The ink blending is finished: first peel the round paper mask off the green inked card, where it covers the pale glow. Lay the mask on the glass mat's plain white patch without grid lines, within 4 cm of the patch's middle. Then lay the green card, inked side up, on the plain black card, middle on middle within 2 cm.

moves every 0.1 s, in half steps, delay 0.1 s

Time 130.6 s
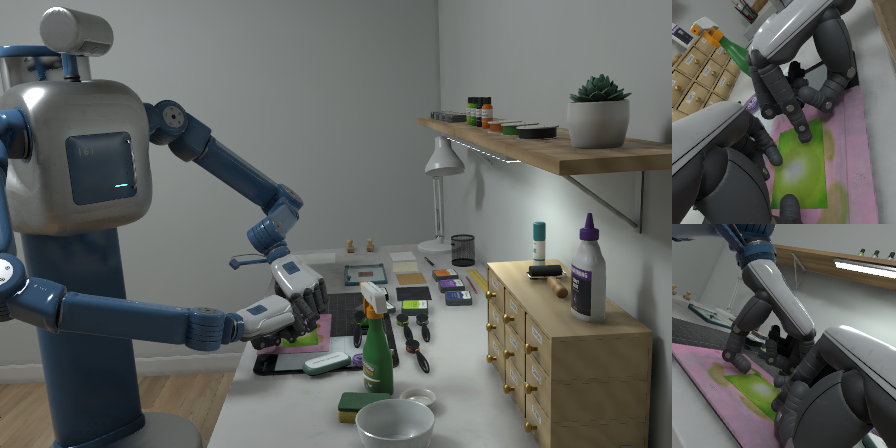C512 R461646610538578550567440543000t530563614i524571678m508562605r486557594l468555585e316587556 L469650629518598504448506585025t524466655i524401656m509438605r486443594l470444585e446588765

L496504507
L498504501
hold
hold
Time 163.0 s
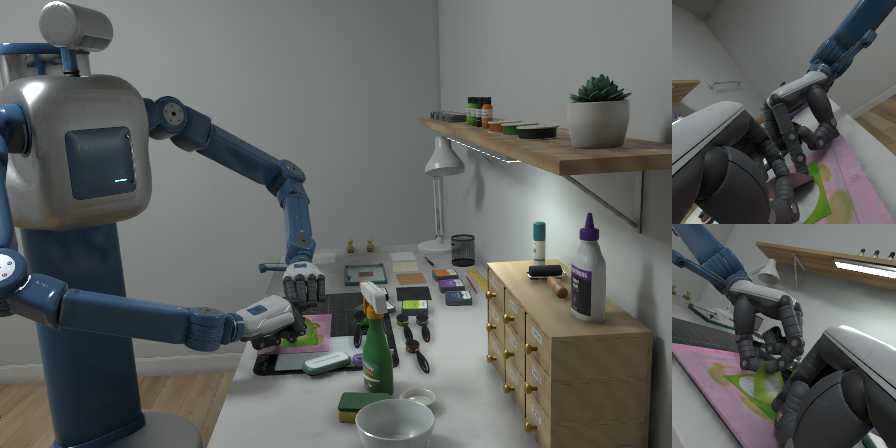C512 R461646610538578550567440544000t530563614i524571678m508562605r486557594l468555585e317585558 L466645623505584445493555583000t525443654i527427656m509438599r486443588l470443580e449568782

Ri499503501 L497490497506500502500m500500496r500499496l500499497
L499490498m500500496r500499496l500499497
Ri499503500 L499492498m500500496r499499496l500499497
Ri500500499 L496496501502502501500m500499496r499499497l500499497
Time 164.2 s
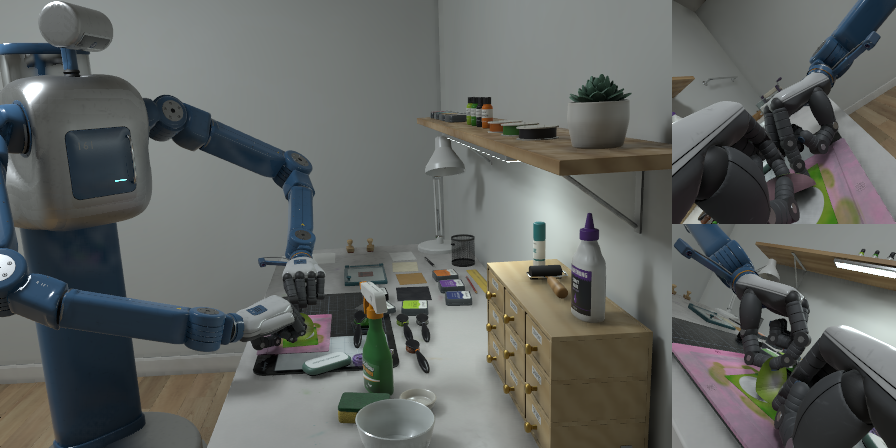C512 R461647610538578550567440544000t530563614i524573678m508562605r486557594l468555585e317585558 L466642622504586449493551585000t525444654i527427656m509436589r486440580l469441572e455561779

L498486499496500499500
L500486500494500498500
Ri501493498 L498490501494500500500
Ri501493498 L498488499492500500500
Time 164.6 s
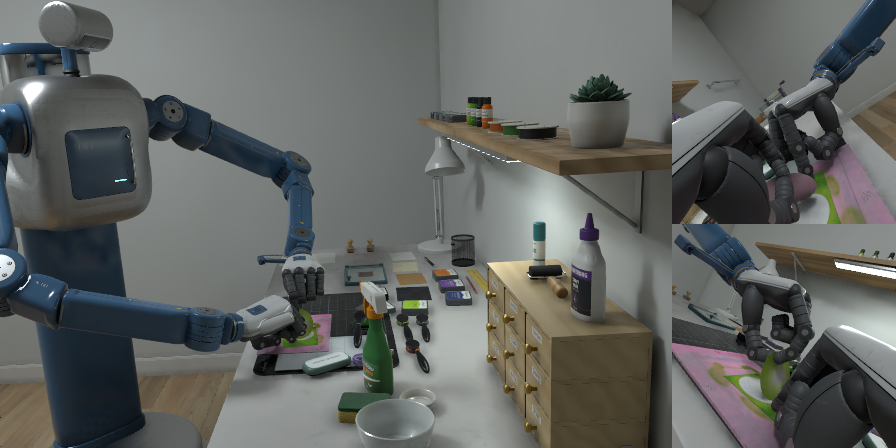C512 R461646610538578550567439543000t530563614i524571678m508562605r486557594l468555585e317585558 L466639622505584447493554584000t525444654i527427656m509436589r486440580l469441572e453563781

R496506501i501492497 L496486499492500500500
L496488501492500498500
L499486502490500497500
R494506500i501495498 L499488502490500499500
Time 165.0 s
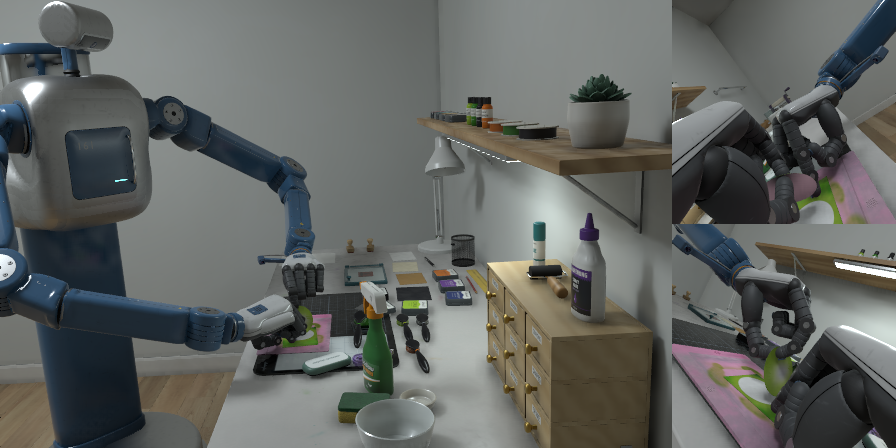C512 R462646610538578550567439543000t530563614i524568677m508562605r486557594l468555585e317585558 L466637622505581442493558581000t525443654i527427656m509436589r486440580l469441572e449567783

R494504500 L498488501490500499500
Ri500496499 L499488504490498499500
Ri501495498 L500488506488498499500e452548507
Ri500497499 L500488506486500498500e447554504
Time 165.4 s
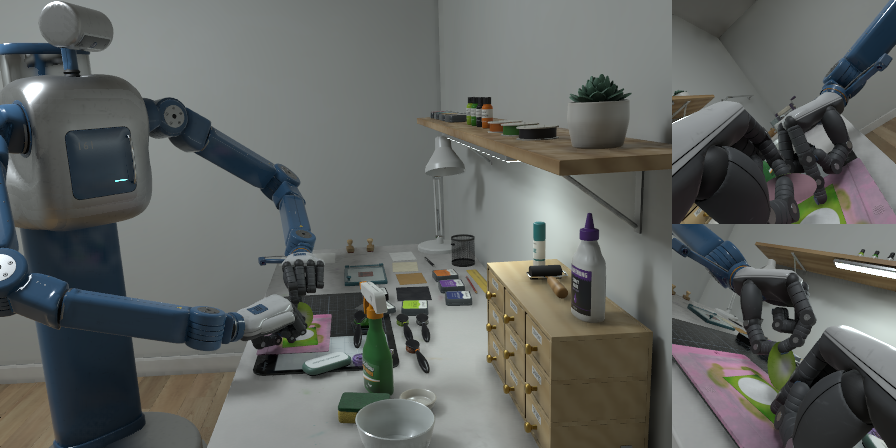C512 R462646610538578550567439543000t530562614i525567676m508562605r486557594l468555585e317585558 L466635622505577437494564577000t525443654i527427656m509436589r486440580l469441572e442574786

L500490506486500498500e446554501
R494506498i500498499 L501492504490500499500
Ri500496499
R494504498i500497499 L498498499
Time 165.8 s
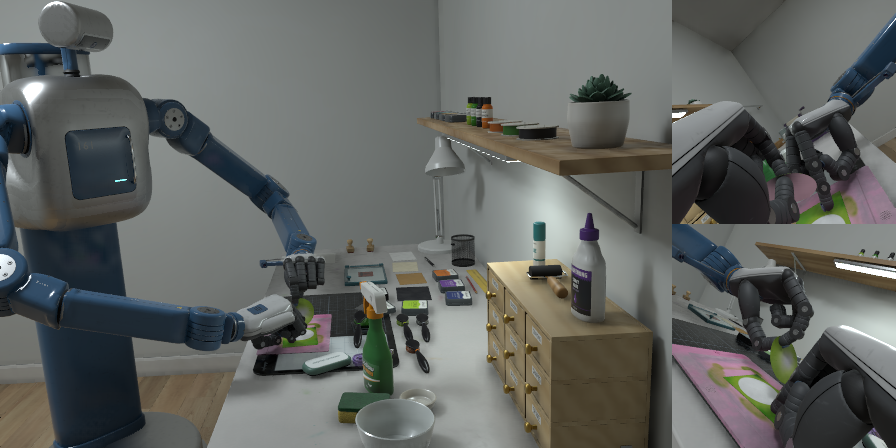C512 R462646610538578550567439543000t530562614i524568677m508562605r486557594l468555585e317585558 L466632623506571430494570571000t525443654i527427656m509436589r486440580l469441572e432583788

hold
Ri501495498
R485492500i501494498
R471472498 L498494501
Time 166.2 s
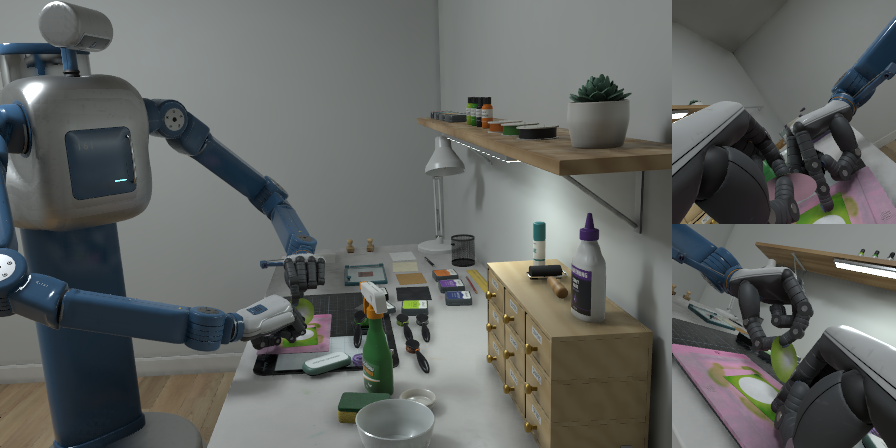C512 R462646610538578550567440543000t530563614i524570677m508562605r486557594l468555585e317585558 L466632623506571430494571571000t525443654i527427656m509436589r486440580l469441572e431583787

R454460493i501493497 L496492501
R444458493i500501500 L496488499
R434470492i499503501 L497488489
R432478491i499506502 L499488473
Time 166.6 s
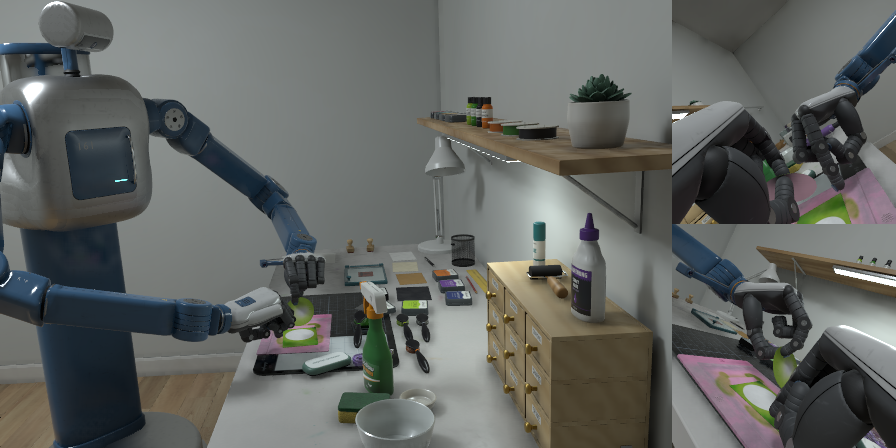C512 R454640609538578549567440544000t530563614i525562675m508562605r486557594l468555585e308582551 L466632622505571430494570571000t525443654i527427656m509436589r486440580l469441572e432583788

R432484489i500502501 L500492456
R432486489i500501501 L501496444
R432490489 L501500438
R430492489 L501500436498502499500
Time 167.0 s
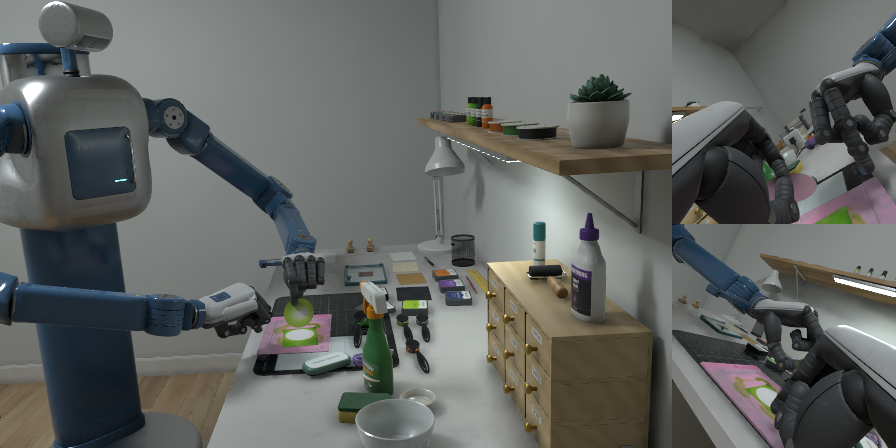C512 R440637607538578549567440544000t530563614i525568677m508562605r486557594l468555585e295579545 L467630614505571430494570571000t525443654i527427656m509436589r486440580l469441572e436583781

R439494489 L499502435
R453496491 L499504437
R472498496 L501508438501500498500
R488500499 L503512438
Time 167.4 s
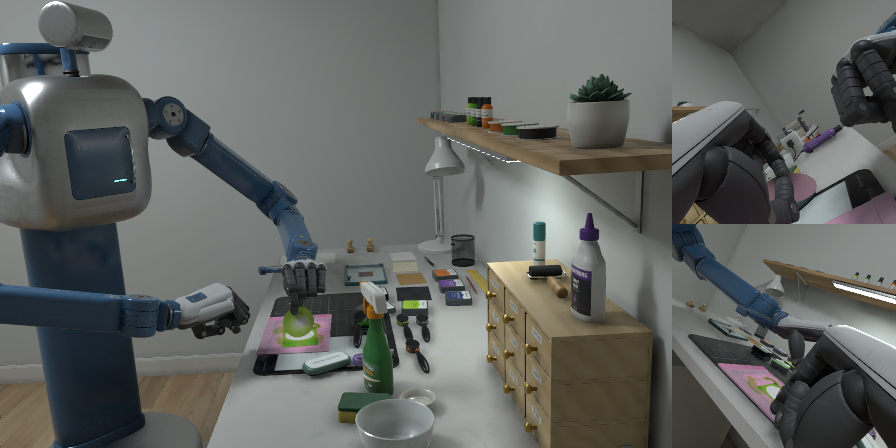C512 R428636605538578549567440544000t530563614i525567677m508562605r486557594l468555585e283577542 L467631601505570429495571570000t525444654i527427656m509436589r486440580l469441572e441587769

L501516438
L500520442500500500500
L499524450
L499526460
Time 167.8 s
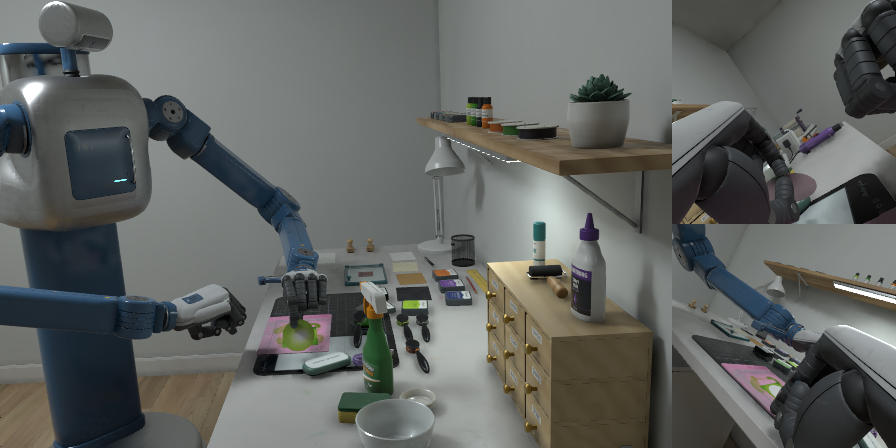C512 R427636604538578550567440544000t530563614i525567677m508562605r486557594l468555585e282577541 L468635588505571429495571570000t525444654i527427656m509436589r486440580l469441572e444590757

L499524473501502498500
L498520485
L500512494
hold
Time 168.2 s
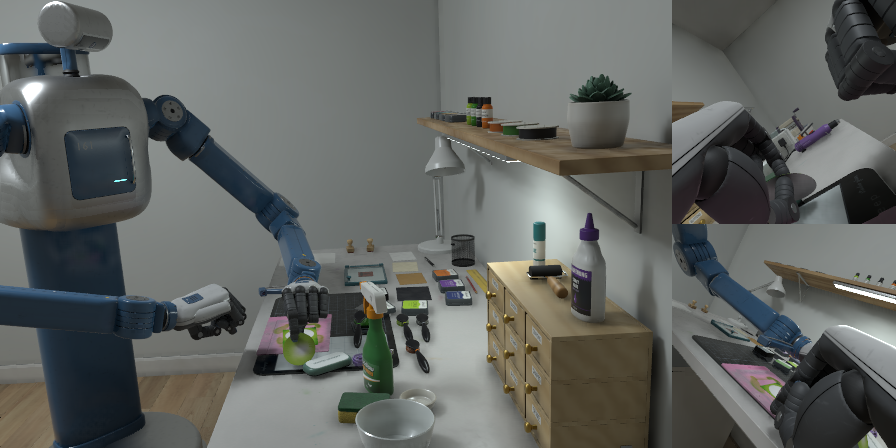C512 R427636604537578550567440544000t530563614i525567677m508562605r486557594l468555585e282577541 L468640581504571429497571571000t525443654i527427656m509436589r486440580l469441572e442594749

hold
L498498501
hold
L497500503
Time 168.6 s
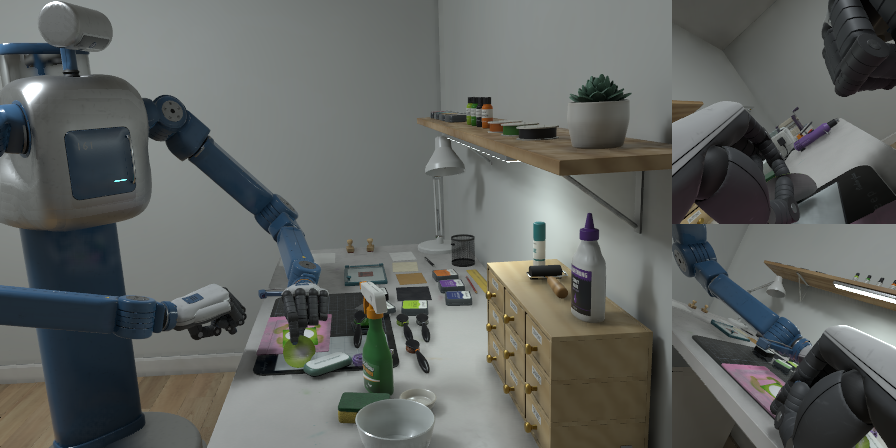C512 R427636604537578550567440544000t530563614i525567677m508562605r486557594l468555585e282577541 L468641581504571429497571571000t525443654i527427656m509436589r486440580l469441572e442594749

L496506507506500502500
L494510513512500501500
L495508509518502503500
L493506502520502502500
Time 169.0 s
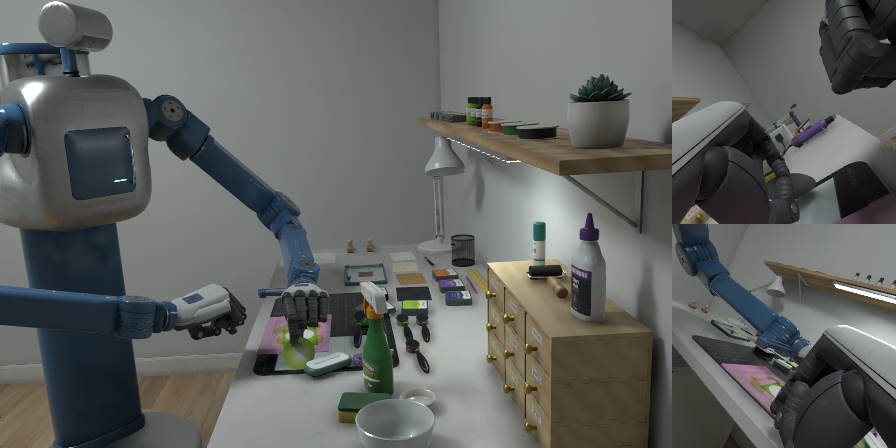C512 R427636604537578550567440544000t530563614i525567677m508562605r486557594l468555585e282577541 L468643583504573432496568573000t525443654i527427656m509436589r486440580l469441572e445591750

L496500499520502502500
L494502500520502502500
R496496499 L499502502521500500500
L499502504515500500500
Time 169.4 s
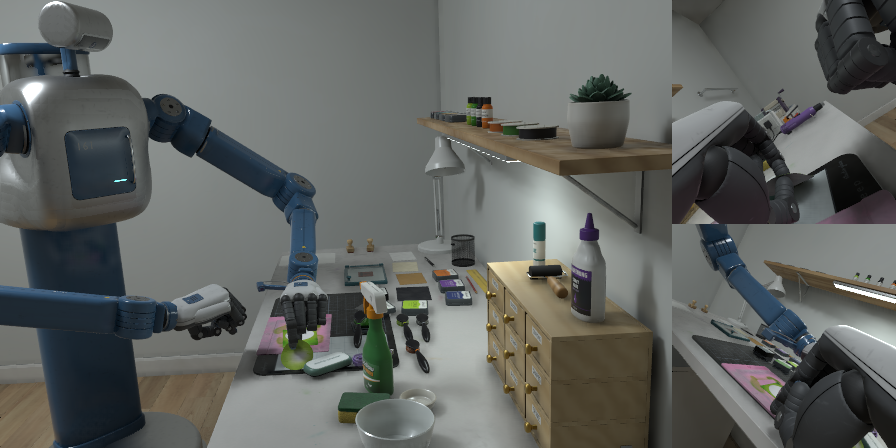C512 R427636604537578550567440544000t530563614i525567677m508562605r486557594l468555585e282577541 L467645584502582443496557582000t525443654i527427656m509436589r486440580l469441572e460575746

hold
hold
hold
R498498501 L498498499
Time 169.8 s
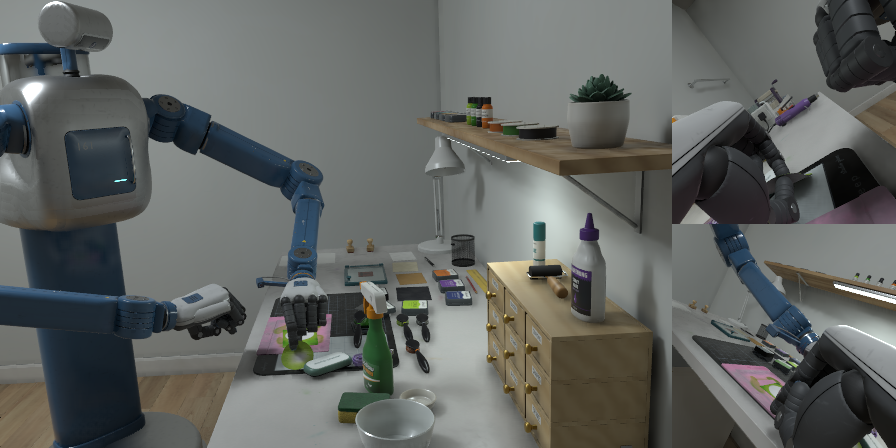C512 R427636604537578550567440544000t530563614i525567677m508562605r486557594l468555585e282577541 L468646585503585448495552585000t525443654i527427656m509436589r486440580l469441572e465567743

L498498499
L496498499504500499500t500497498i500503498
L495498496510500501500t500499500i500501500
L497498495515502500500t500501500i500499500
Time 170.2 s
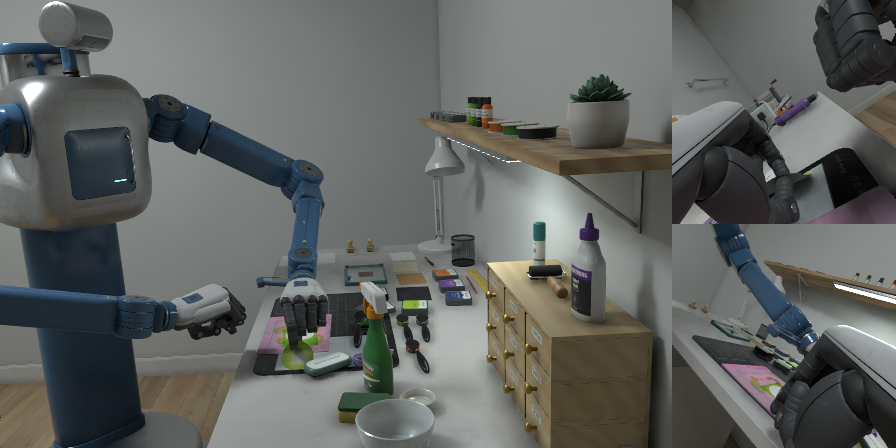C512 R427636604537578550567440544000t530563614i525567677m508562605r486557594l468555585e282577541 L468646585502586449495551586000t524444654i527427656m509436589r486440580l469441572e466565742

L497502497516502500500e537432448
R498498499 L498504499516502500500t500501500i500499500
L496504501516500500500t500502500i500499500
L498504501517500499500t500504500i499496500
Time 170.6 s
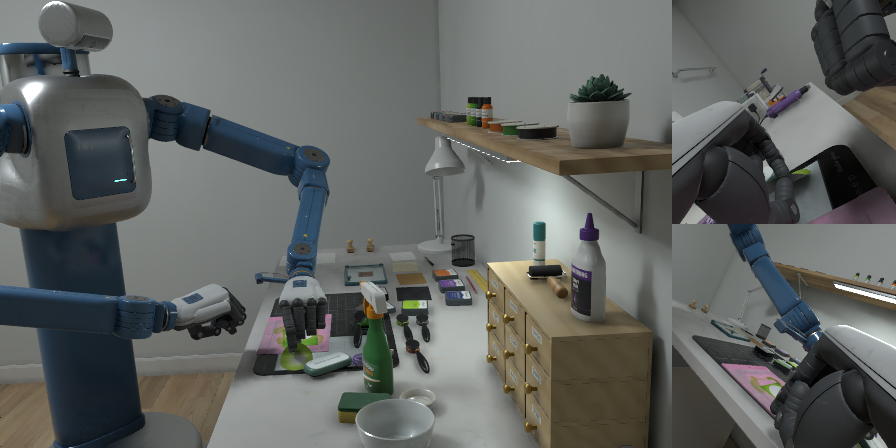C512 R427636604537578550567440544000t530563614i525567677m508562605r486557594l468555585e282577541 L467647584502591457496543590000t524445654i527426657m509436589r486440580l469441572e473553734

L493504502518502501500t501509501i499490500m500502504r500500504l500500503
L497504503520502502500t500514500i498488500m500503506r500502505l500501505
L498504506520500502500t500518502i498487500m500502511r500504506l501504506
L497502510519500499500t500515499m500501510r500502508l501503507
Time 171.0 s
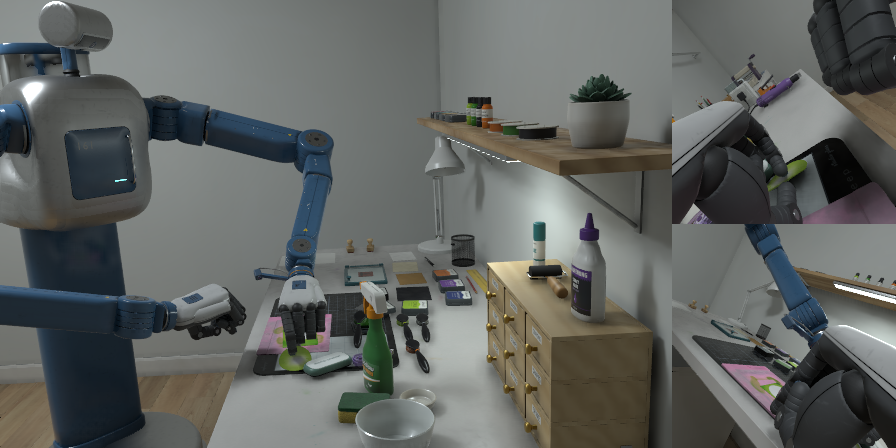C512 R427636604537578550567440544000t530563614i525567677m508562605r486557594l468555585e282577541 L467649585501595468496532595005t525453655i526417656m509438593r486441583l469441575e478540725

L498502516513500499500t500511500m500499509l500500504
L497498520509500498500t500505499r500499505l500499504
L495500524t500501500r500500503l501500503
L496494522t500497499m499500501r500500503
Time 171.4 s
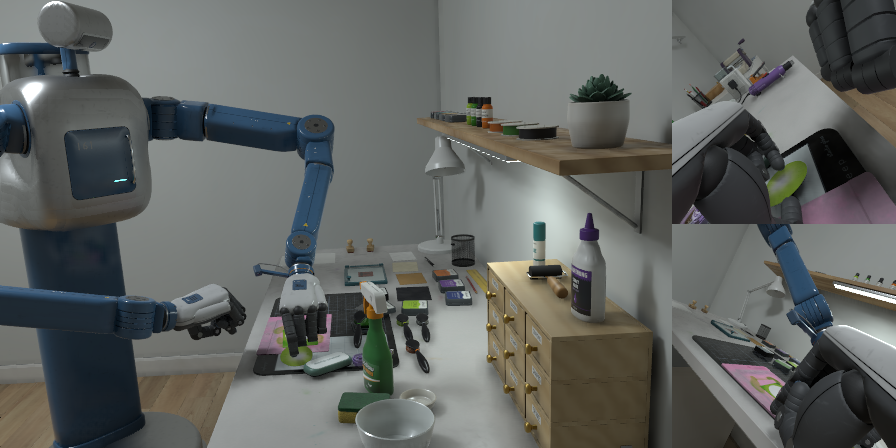C512 R427636604537578550567440544000t530563614i525567677m508562605r486557594l468555585e282577541 L468650589501597477495523597025t524469655i524408657m509438604r486443591l469443582e480530719

L494492528t500496499
L496482530t500495499
L496474538t500495500m500500501
L498468545
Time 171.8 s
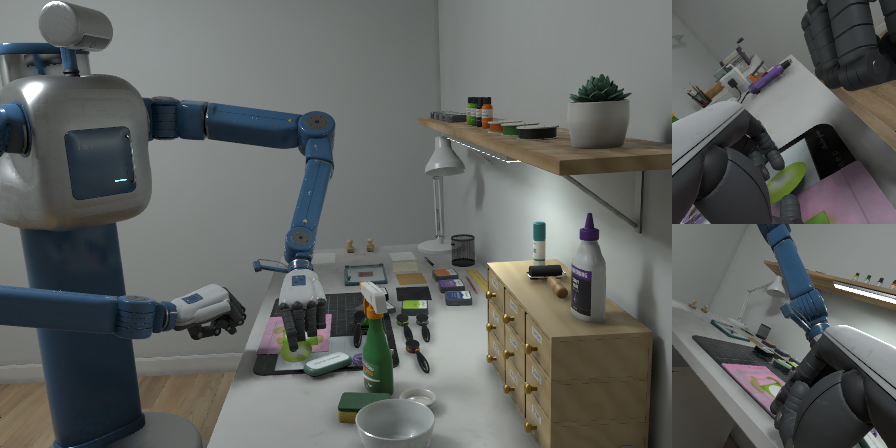C512 R427636604537578550567440544000t530563614i525567677m508562605r486557594l468555585e282577541 L467648594502598478495522597021t524465654i524408657m509438605r486443594l470444584e480528723

L496466551t499496501
L494468550
L497480532
L499492512
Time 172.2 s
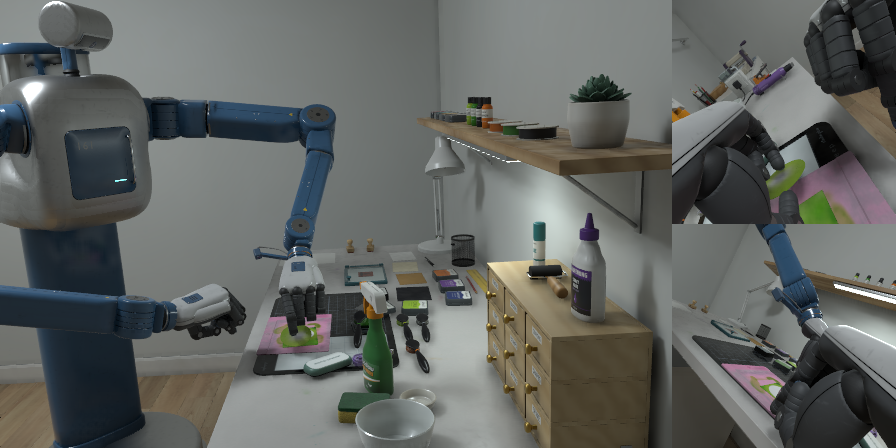C512 R427636604537578550567440544000t530563614i525567677m508562605r486557594l468555585e282577541 L467642604502597478495523597016t524461654i524408657m509439605r486443594l470444584e481523734

hold
hold
hold
L498496501t501500500
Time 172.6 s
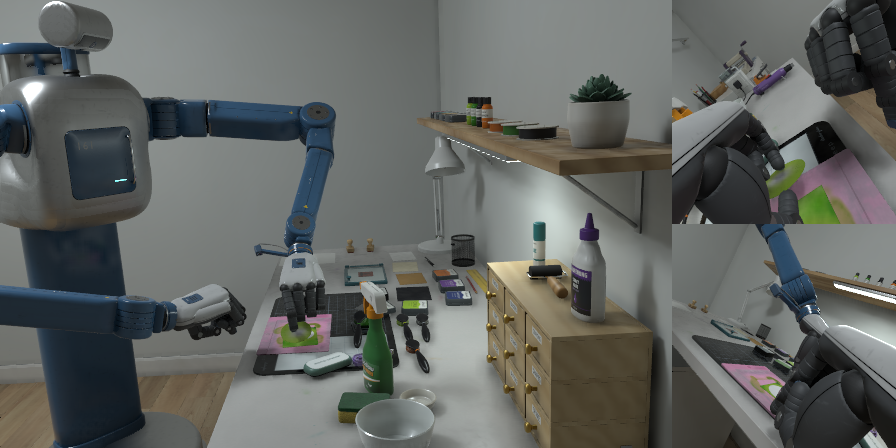C512 R427636604537578550567440544000t530563614i525567677m508562605r486557594l468555585e282577541 L467641605501598478495522597016t524460655i524408657m509439605r486443594l470444584e481522735

hold
L497494503
Lt500501500
hold
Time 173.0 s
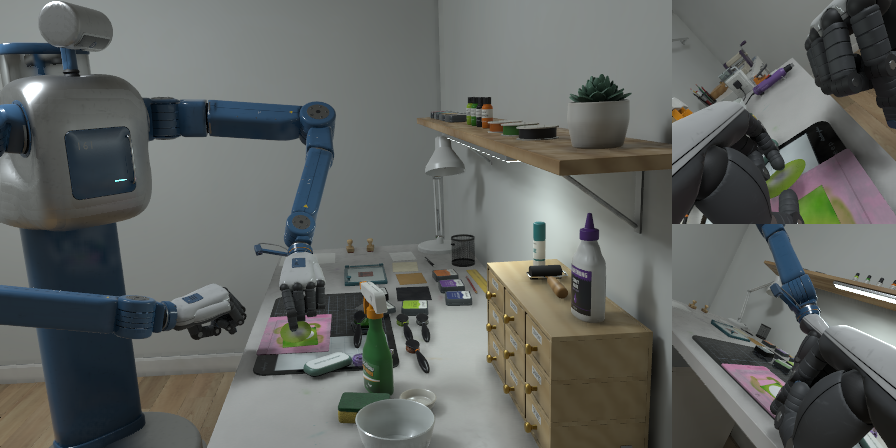C512 R427636604537578550567440544000t530563614i525567677m508562605r486557594l468555585e282577541 L467641606501598478495522597016t524460655i524408657m509439605r486443594l470444584e481521735

hold
L498498499
hold
hold
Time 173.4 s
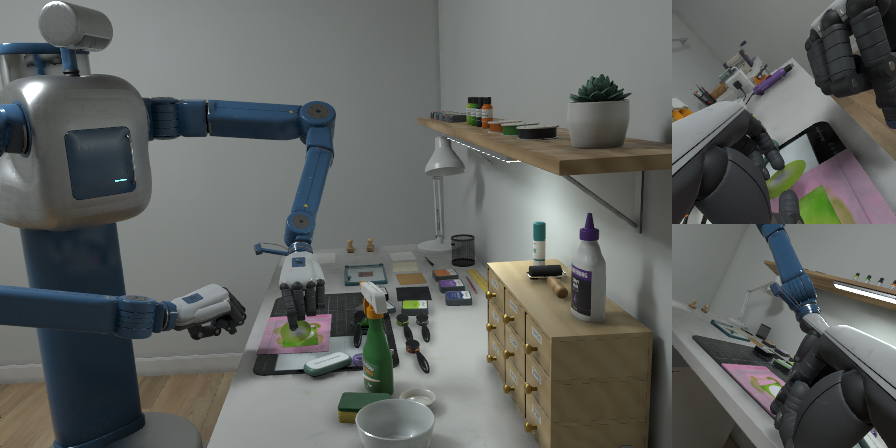C512 R427636604537578550567440544000t530563614i525567677m508562605r486557594l468555585e282577541 L467641606501598478495522597016t524461655i524408657m509439605r486443594l470444584e481521735

L498500479
L496502455
L496506441
L496510441500500500500
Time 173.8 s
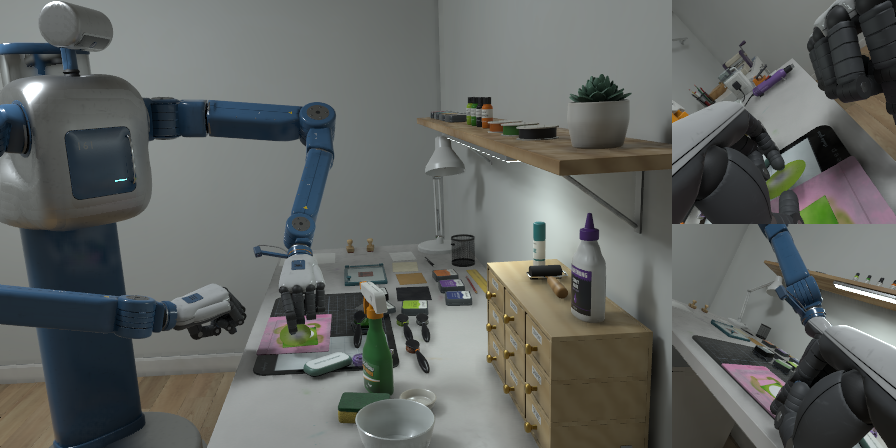C512 R427636604537578550567440544000t530563614i525567677m508562605r486557594l468555585e282577541 L467641600501598478495522597016t524461655i524408657m509439605r486443594l470444584e481522731

L497516445
L496520449
L496520463498500499500
L496520478500500500500
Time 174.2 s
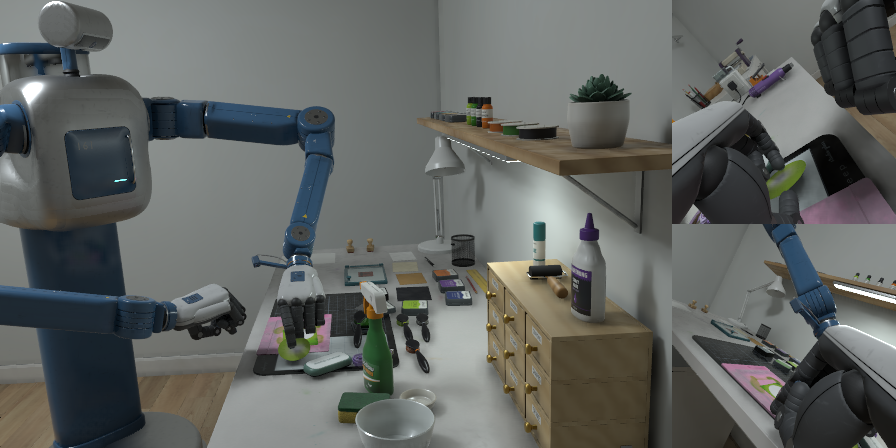C512 R427636604537578550567440544000t530563614i525567677m508562605r486557594l468555585e282577541 L467646589501598479495521598016t524461655i524408657m509439605r486443594l470444584e481525719

L498518493508500500500
L494516498518500501500
L494512500525500501500
L496510501529500500500
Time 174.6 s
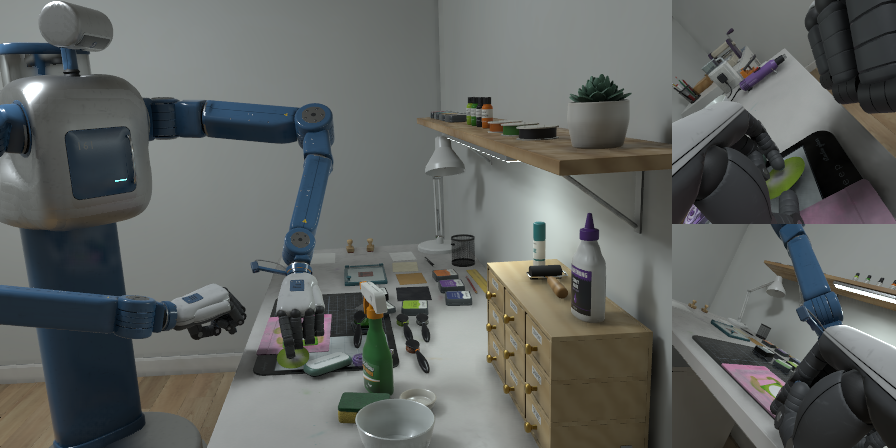C512 R427636604537578550567440544000t530563614i525567677m508562605r486557594l468555585e282577541 L466650587499599486495514599016t524461655i524408657m509439605r486443594l470444584e480522709

L499506504525500499500
L501500502519500499500
L503502505515500498500e475458427
L501502504515500500500t499501500e479476442
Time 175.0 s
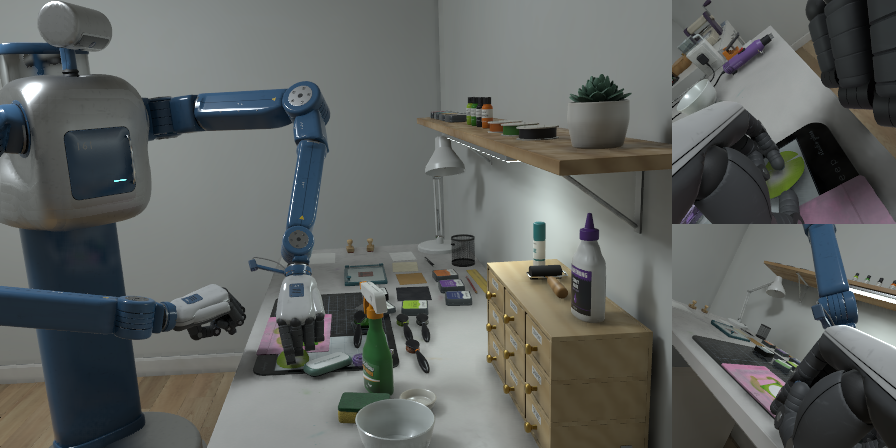C512 R426636604537578550567440544000t530563614i525567677m508562605r486557594l468555585e282577541 L466651588499600501495499600016t524461655i524408656m509439605r486443594l470444584e476507690

R499498502 L497502503511500499500
Le489494472
L498502501502502499500e491498479
L497502503t500497499i500501500e494502484
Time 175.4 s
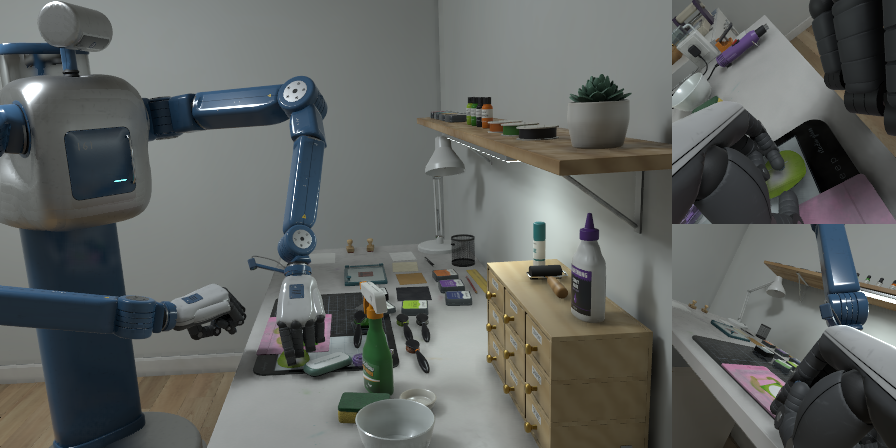C512 R427636604537578550567440544000t530563614i525567677m508562605r486557594l468555585e282577541 L467651588499600507495493600016t524461655i525409656m509439605r486443594l470444584e474503684

Lt500495499i500503500m500500497r500500497l500500498e494504484
Lt501493498i501505499m500501495r500500496l501500496
Lt501496499i501503499m500500497l501500497
L496500505t500503500i499496500m500500501r499500500l501500500
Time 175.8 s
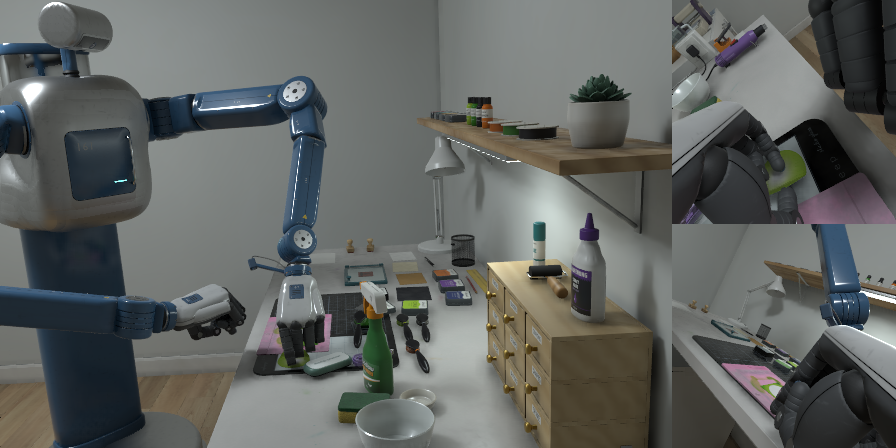C512 R426636604537578550567440544000t530563614i525567677m508562605r486557594l468555585e282577541 L467652589500600507495493600009t524456653i525412655m509439602r486443590l470444581e474503684

L496498507t499511503i498488502m500499503r500500503l500500503
L497496510t499512503i498487502m500500503
L497498510t499511503i498488503m500499502r500500503l500500502
L497500510t500509501i499493501
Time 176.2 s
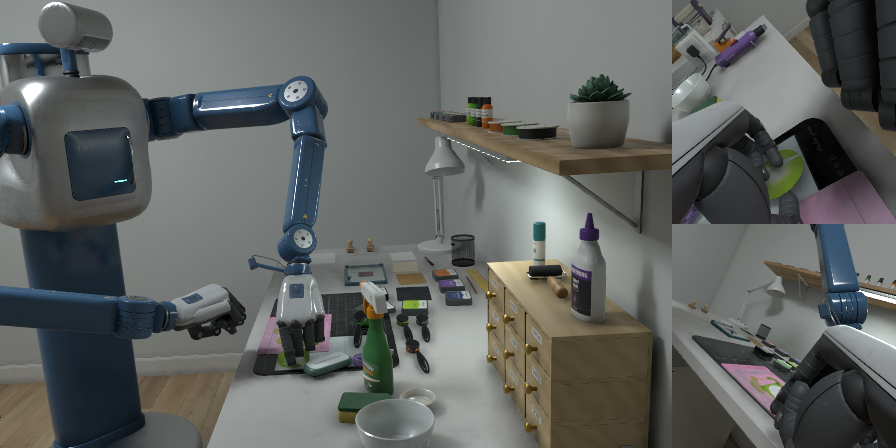C512 R427636604537578550567440544000t530563614i525567677m508562605r486557594l468555585e282577541 L467652590499600507496493600023t523464656i524402655m509439604r486443593l470444584e474503685

L498500508t500503499i499494502
L498502506t500499498i499495501
hold
L497502503
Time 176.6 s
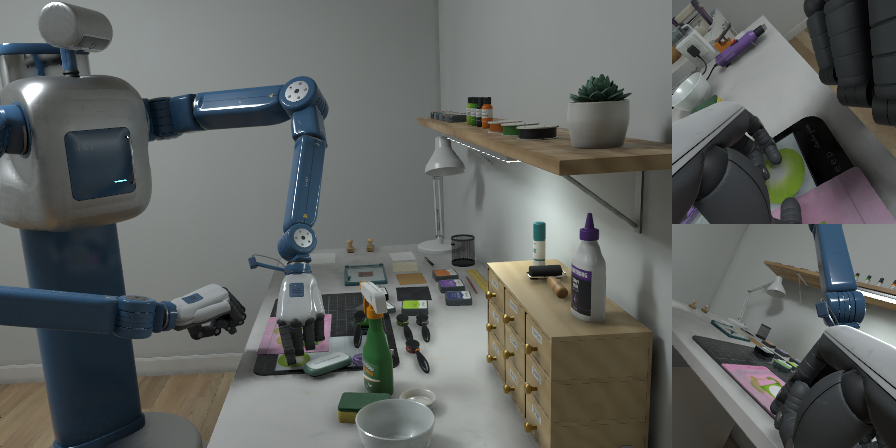C512 R427636604537578550567440544000t530563614i525567677m508562605r486557594l468555585e282577541 L466651591499600507496493600030t523469655i523398656m509438605r486443594l470444584e475503686

Li499498502
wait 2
L498500506t501497500i500501501
L497498512t501494499i501504499m500500499r500500498l500500499
L497488526499500498500t501493499i501506499m500501495r500500496l500500496
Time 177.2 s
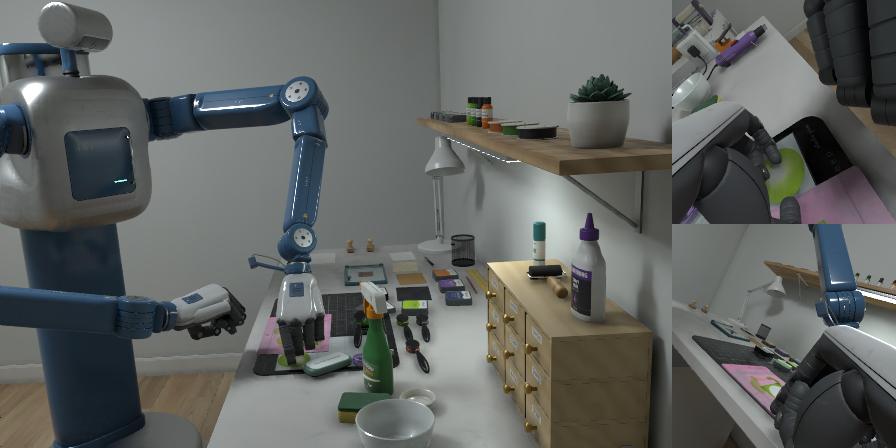C512 R427636604537578550567440544000t530563614i525567677m508562605r486557594l468555585e282577541 L466651591499600507496493600029t523468655i523397656m509438605r486443594l470444584e475503687

L497476539497502497500t500493498i501507498r500500496l501500496
L499470556495502496500t500502501i500500501m500500502r500500502l501501502
R501496502 L497472563492502498500r500500503l500500503
R517498499 L497480572492502498500e521530612
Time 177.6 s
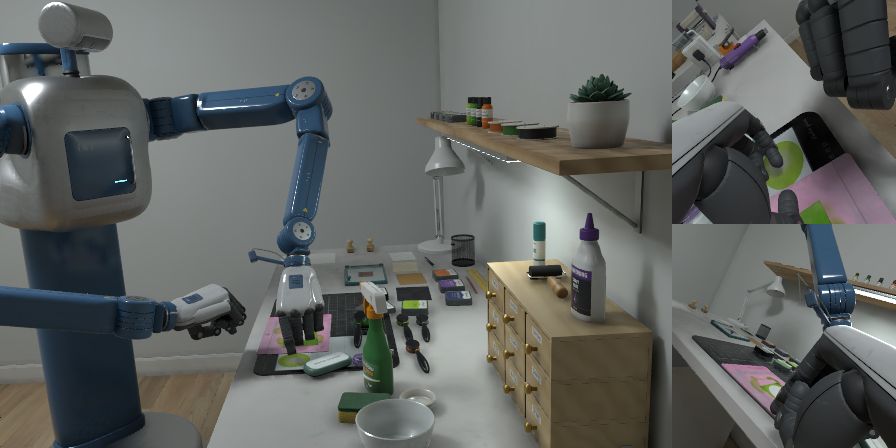C512 R427636604537578550567440544000t530563614i525567677m508562605r486557594l468555585e282577541 L466647598502600505496496600018t524461653i524404655m509439601r486443591l470444581e478504699

R535500493 L498484572493504496500l500500501e516538614
R548504491e531506509 L500488573495502496500e508542614
R553508490e554518521 L498492572494502498500e500536606
R555510488e557516526 L498494572494502498500
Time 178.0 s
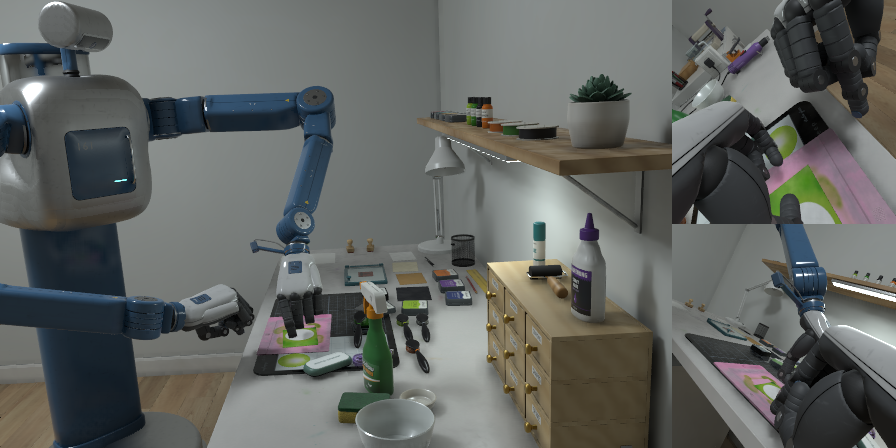C512 R433636603537578550567440544000t530563614i525567677m508562605r486557594l468555585e288578542 L466644612505600500498501600025t524465655i524401656m509438606r486443594l470445585e482511724

R551514489e559514527 L497498572495504496500
R546518490500502500500e554514523 L496504567495504496500
R542518491501502498500e549514524 L496508557494502498500
R533518493e542512522 L498510543494502498500
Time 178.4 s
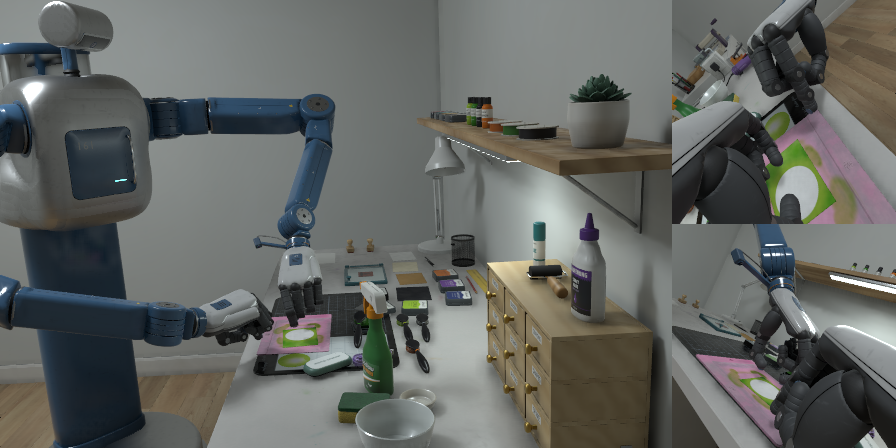C512 R443639601537578551567440544000t530563614i525567677m508562605r486557594l468555585e299581547 L466644625507600496500504600025t524466655i524401656m509438606r486443594l470445585e480516745

R520514495e531508517 L496510528495502496500
R509506498e518504511 L496506513
Re509502505 L497502503498500499500
R496496499 L498498499
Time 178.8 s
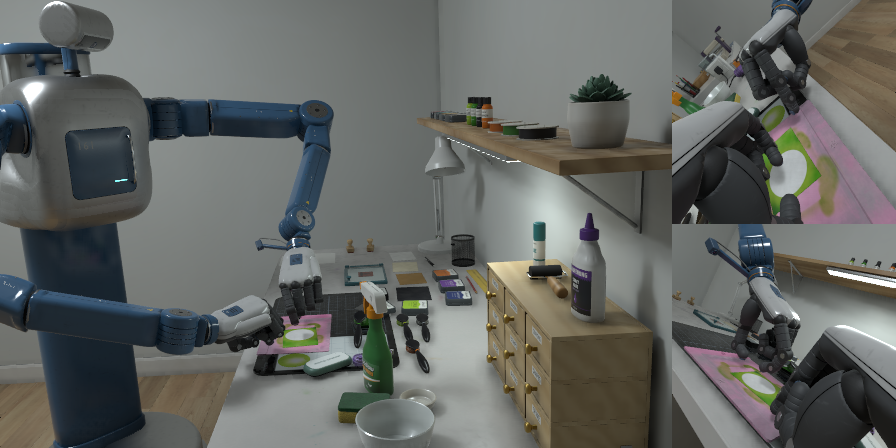C512 R450643600538577551567439543000t530563614i525567677m508562605r486557594l468555585e304583550 L466646633509599491502508600025t524466655i524401656m509438606r486443594l470445585e478520754

hold
hold
hold
hold
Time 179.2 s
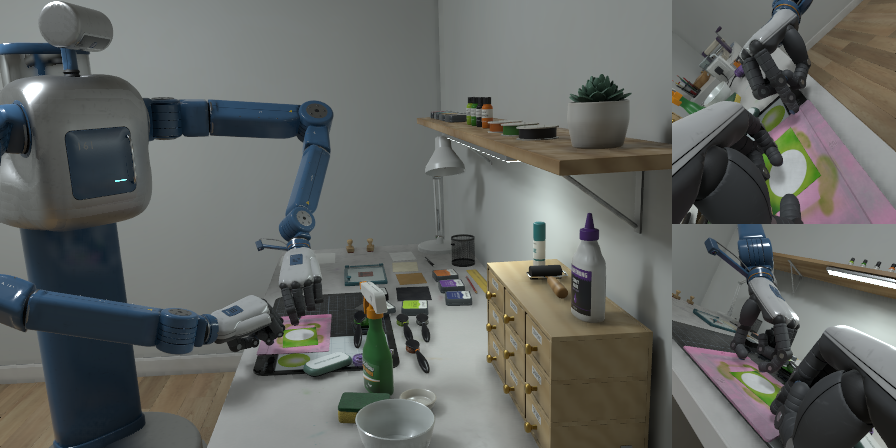C512 R450642600538577551567439543000t530563614i525567677m508562605r486557594l468555585e304583550 L466646633509599491501509600025t524466655i524401656m509438606r486443594l470445585e478521754

R498498499
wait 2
L498498499
hold
R498504501 L501504498
R498514501 L504514493
R498520501 L509522490498500499500
